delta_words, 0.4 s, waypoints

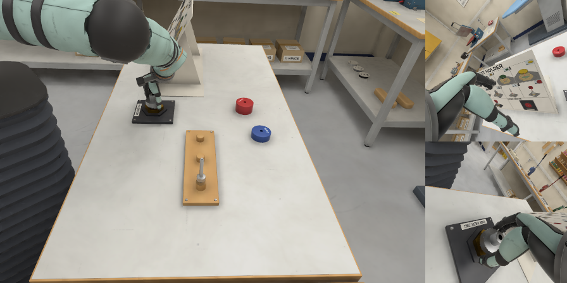R -152 480 758, 1 100 -1, -51 2 86, 53, tips 12 6 104, 20 72 105, 5 72 105. L -222 192 909, 0 100 0, -74 0 -67, 81, tips 13 10 103, 18 -89 104, 3 -90 105. Base. Camera 525, 3 64 77, 100 -5 0

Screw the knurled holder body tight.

R left 1 up 1 away 1 ccw 51 tipleft 1 close 6t500505500i500495500m500495500 L away 1 tipaway 0
